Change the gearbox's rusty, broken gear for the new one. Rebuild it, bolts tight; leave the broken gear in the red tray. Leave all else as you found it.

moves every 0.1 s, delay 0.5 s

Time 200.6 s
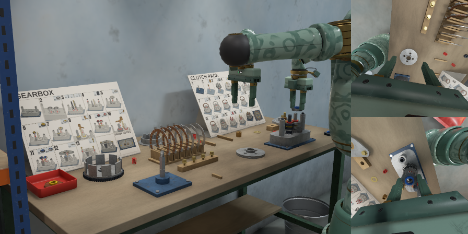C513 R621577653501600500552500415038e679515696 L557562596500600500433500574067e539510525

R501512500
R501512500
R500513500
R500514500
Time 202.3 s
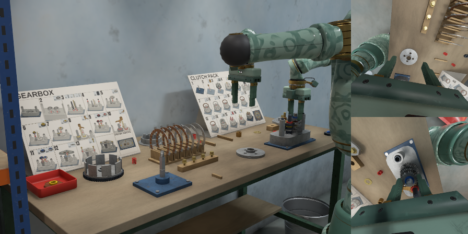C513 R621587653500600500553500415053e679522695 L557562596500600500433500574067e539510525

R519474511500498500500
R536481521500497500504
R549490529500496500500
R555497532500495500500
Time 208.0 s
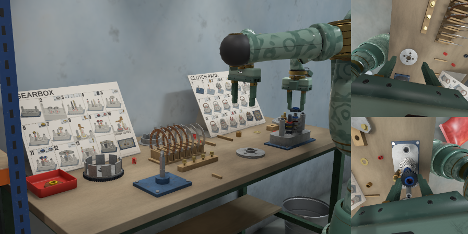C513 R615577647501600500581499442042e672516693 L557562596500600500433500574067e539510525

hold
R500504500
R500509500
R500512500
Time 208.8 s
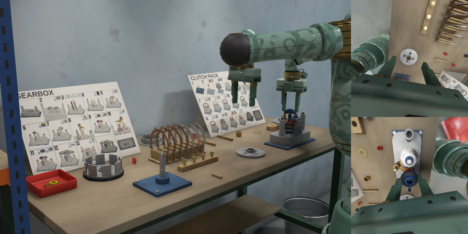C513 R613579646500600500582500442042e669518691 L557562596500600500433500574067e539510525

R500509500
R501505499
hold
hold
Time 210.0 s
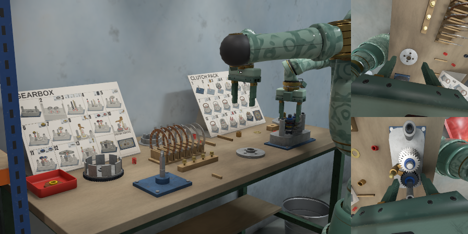C513 R612587646500600500582500442057e670525690 L557562596500600500433500574067e539510525

R506480536500516499467
R510489550500522499500
R511496557500526500500
R511500559500527500500
R511501560500527499500
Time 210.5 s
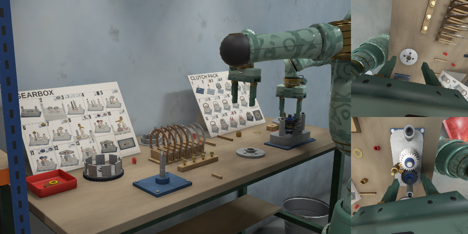C513 R613580649499600501579501438057e671519692 L557562596500600500433500574067e539510525

R511500560501527499500
R511500560501527500500
R511502559501527500500
R511505558501526500500
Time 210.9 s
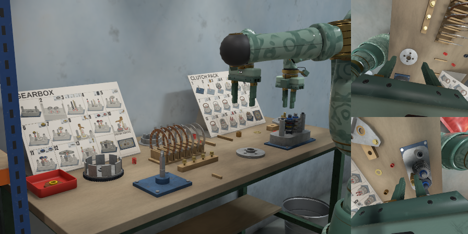C513 R617577672500600500552500415024e685515698 L557562596500600500433500574067e539510525

R510513553501524500500
R509521546500521500500
R506524529501514499500
R503522513501507500500
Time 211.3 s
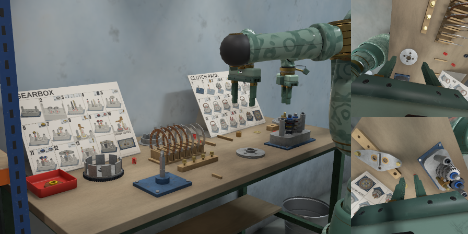C513 R621577694500600500519500402024e693513700 L557562596500600500433500574067e539510525

R500514503
hold
hold
hold
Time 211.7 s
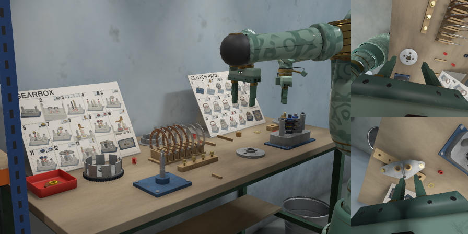C513 R625584717500600499484499401024e694517699 L557562596500600500433500574067e539510525

R500510500
R500520500
R500525499500499500500
R500525499
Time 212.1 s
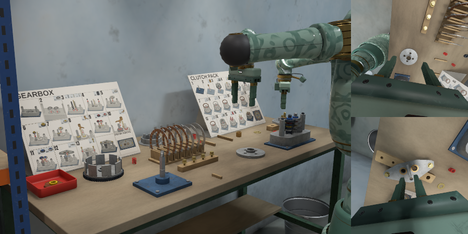C513 R625588718500600500482500402024e693519699 L557562596500600500433500574067e539510525

R500521500
R500515500
R500507500
hold
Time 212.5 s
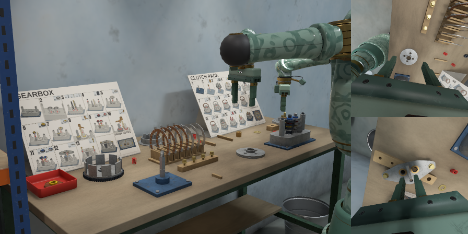C513 R624595718500600500483500401024e692522698 L557562596500600500433500574067e539510525

hold
R501499499500500500476
hold
R500500500
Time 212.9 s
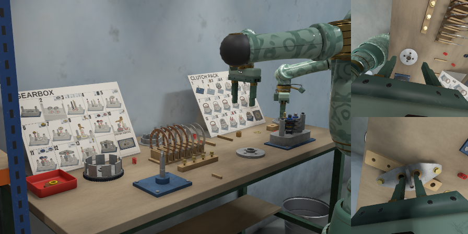C513 R624602718500600499483499401024e691526697 L557562596500600500433500574067e539510525

hold
hold
hold
R500489500
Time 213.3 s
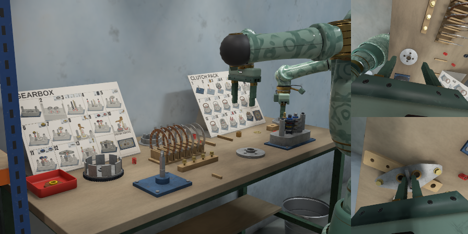C513 R624602718500600500483500401007e691526697 L557562596500600500433500574067e539510525

R500477500
R499465500
R500458500
R500452498500501500500
R499451494500502500500
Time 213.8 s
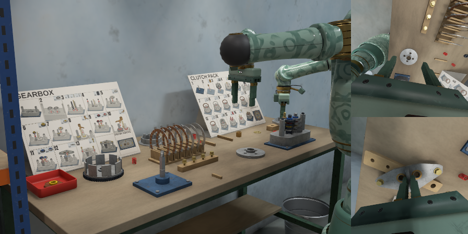C513 R624601718500600500483500401008e691525697 L557562596500600500433500574067e539510525

R497455482500505499500
R496463470500508499500
R495477459500511500500
R494489452500513500500
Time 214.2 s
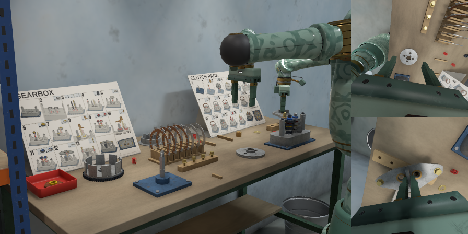C513 R624584718500600500483500401008e694517699 L557562596500600500433500574067e539510525

R493496449499514500500
R493498449499515500500
R493499449499515500500
R493499448499514499500
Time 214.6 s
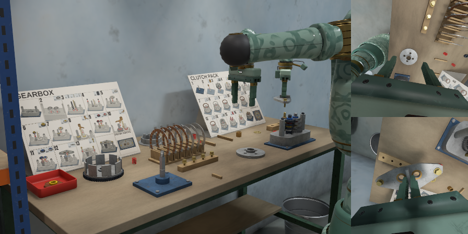C513 R623569706500600501472501404008e695509701 L557562596500600500433500574067e539510525

R493498448499514500500
R493498448499514500500
R494498449500514500500
R494499451500514500500
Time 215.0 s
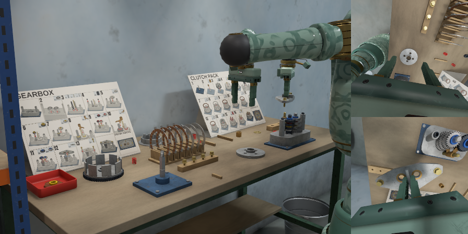C513 R620569685500600500452500412008e691506700 L557562596500600500433500574067e539510525

R495499459499511500500
R497499470499508500500
R499498484
R500498494
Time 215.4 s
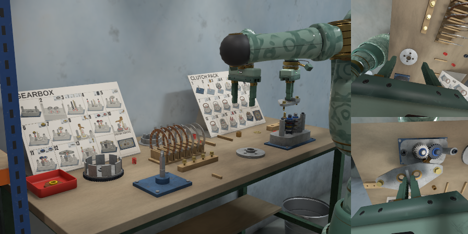C513 R617569663500600500435500424008e680502697 L557562596500600500433500574067e539510525

hold
R500499500
R500500500500501500500
R500504501
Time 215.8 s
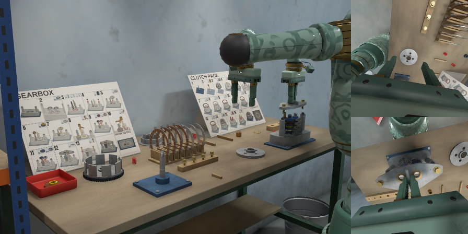C513 R616569651500600500426500433008e672500694 L557562596500600500433500574067e539510525

R501508502
R501508501
R500507500
R500506500
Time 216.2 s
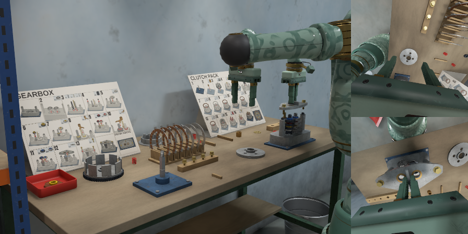C513 R616570650500600500425500434008e672500694 L557562596500600500433500574067e539510525

R500506500
R501506499
R501507499
R501506500
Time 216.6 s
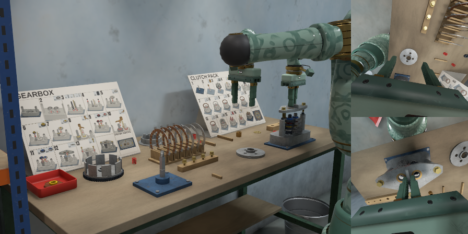C513 R616574651500600500425500434008e672503694 L557562596500600500433500574067e539510525

R500506500
R500506499
R500506500
R501504500
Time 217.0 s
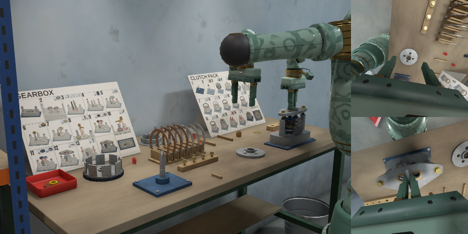C513 R616577651500600500425500434008e672505694 L557562596500600500433500574067e539510525

hold
hold
R500501500500500500516
hold
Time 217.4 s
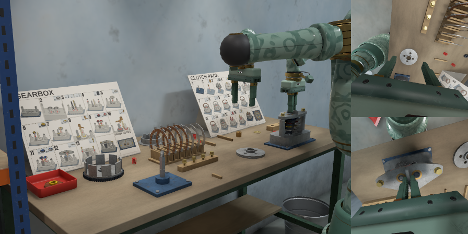C513 R616580651500600500425500434008e671507694 L557562596500600500433500574067e539510525

hold
hold
R501494499500497500500
R500483499500493500500
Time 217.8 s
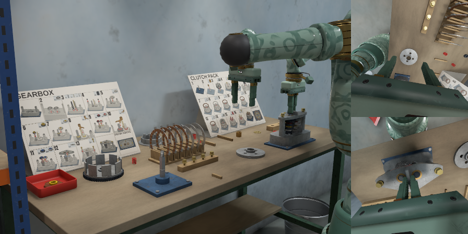C513 R616580651500600500425500434024e671507694 L557562596500600500433500574067e539510525

R498480498500480500500
R497487497500463500500
R496495496500451500504
R496499495500447500500
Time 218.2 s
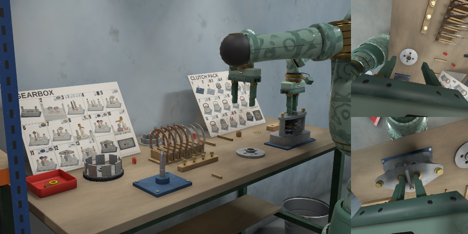C513 R616578651500600500427500431024e671507694 L557562596500600500433500574067e539510525

R495500495500447501500
R495500495500447501500e497518497
R496500495500447501500
R496500495500447501500
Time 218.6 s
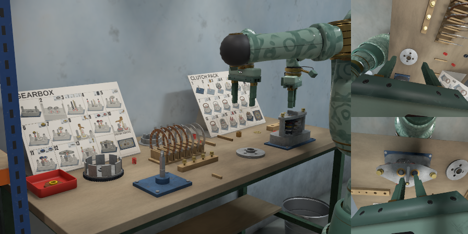C513 R614574650500600500466500406025e671506694 L557562596500600500433500574067e539510525

R495500495500447501500
R495500495500447501500
R495500495500447501500e496517495
R496501495500447501500e496518494
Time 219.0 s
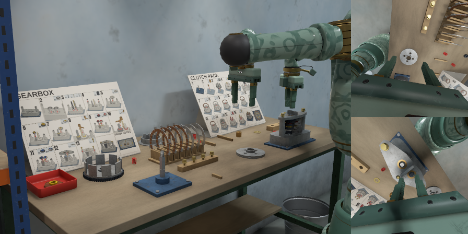C513 R612574647500600500551500414028e669513692 L557562596500600500433500574067e539510525

R496501495500447501500e496516494
R496500495501446501500e496515493
R496500495501446501500e496516492
R495500495500447501500e496516492
